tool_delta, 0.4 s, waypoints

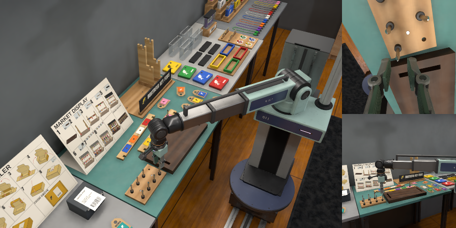R -51 1247 996, 0 100 0, -72 0 70, 26. Base. Camera 2148, 0 68 73, 100 0 0

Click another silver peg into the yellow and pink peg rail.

R499497560500500499500 B500500500
